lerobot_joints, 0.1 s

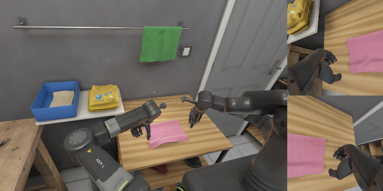R joints 82 43 -74 108 63 -100 90, 481 -180 87, -26 15 -95, 82 -48 -30, 45, tips 15 17 124, 21 77 126, 4 76 125, -13 77 122, -28 79 109. L joints 86 36 -80 112 66 -100 100, 454 124 86, -27 -14 -95, -84 -45 31, 45, tips 15 -17 124, 21 -77 125, 4 -77 125, -12 -77 122, -28 -79 109. Torso joints 236. Base. Camera -47 301 731, 78 -24 -58, -26 -96 6
{"right_j1.pos": 82.2, "right_j2.pos": 42.6, "right_j3.pos": -74.2, "right_j4.pos": 108.0, "right_j5.pos": 63.1, "right_j6.pos": -100.1, "right_j7.pos": 90.1, "right_grip.pos": 47, "right_thumb_x.pos": 15.2, "right_thumb_y.pos": 16.8, "right_thumb_z.pos": 124.1, "right_index_x.pos": 21.0, "right_index_y.pos": 76.6, "right_index_z.pos": 125.5, "right_middle_x.pos": 3.8, "right_middle_y.pos": 76.4, "right_middle_z.pos": 125.2, "right_ring_x.pos": -12.8, "right_ring_y.pos": 77.4, "right_ring_z.pos": 121.6, "right_little_x.pos": -27.7, "right_little_y.pos": 79.4, "right_little_z.pos": 109.4, "left_j1.pos": 86.4, "left_j2.pos": 36.4, "left_j3.pos": -80.4, "left_j4.pos": 111.6, "left_j5.pos": 65.7, "left_j6.pos": -100.4, "left_j7.pos": 99.6, "left_grip.pos": 47, "left_thumb_x.pos": 15.0, "left_thumb_y.pos": -16.8, "left_thumb_z.pos": 124.2, "left_index_x.pos": 21.1, "left_index_y.pos": -76.7, "left_index_z.pos": 125.2, "left_middle_x.pos": 3.8, "left_middle_y.pos": -77.2, "left_middle_z.pos": 125.4, "left_ring_x.pos": -12.3, "left_ring_y.pos": -77.4, "left_ring_z.pos": 121.7, "left_little_x.pos": -27.7, "left_little_y.pos": -79.3, "left_little_z.pos": 109.4, "t1.pos": 235.7, "forward.pos": 0.0, "left.pos": 0.0, "turn_left.pos": 0.0}

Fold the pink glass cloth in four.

{"right_j1.pos": 82.7, "right_j2.pos": 43.2, "right_j3.pos": -74.8, "right_j4.pos": 108.6, "right_j5.pos": 61.1, "right_j6.pos": -96.7, "right_j7.pos": 81.5, "right_grip.pos": 47, "right_thumb_x.pos": 15.3, "right_thumb_y.pos": 17.2, "right_thumb_z.pos": 124.1, "right_index_x.pos": 21.0, "right_index_y.pos": 76.7, "right_index_z.pos": 125.5, "right_middle_x.pos": 3.9, "right_middle_y.pos": 76.5, "right_middle_z.pos": 125.1, "right_ring_x.pos": -12.7, "right_ring_y.pos": 76.9, "right_ring_z.pos": 121.6, "right_little_x.pos": -27.7, "right_little_y.pos": 79.0, "right_little_z.pos": 109.3, "left_j1.pos": 86.8, "left_j2.pos": 37.8, "left_j3.pos": -80.9, "left_j4.pos": 114.3, "left_j5.pos": 63.3, "left_j6.pos": -97.5, "left_j7.pos": 92.3, "left_grip.pos": 47, "left_thumb_x.pos": 15.1, "left_thumb_y.pos": -17.3, "left_thumb_z.pos": 124.2, "left_index_x.pos": 21.1, "left_index_y.pos": -76.3, "left_index_z.pos": 125.2, "left_middle_x.pos": 3.8, "left_middle_y.pos": -76.7, "left_middle_z.pos": 125.3, "left_ring_x.pos": -12.2, "left_ring_y.pos": -76.9, "left_ring_z.pos": 121.7, "left_little_x.pos": -27.7, "left_little_y.pos": -79.0, "left_little_z.pos": 109.4, "t1.pos": 235.7, "forward.pos": 0.0, "left.pos": 0.0, "turn_left.pos": 0.0}
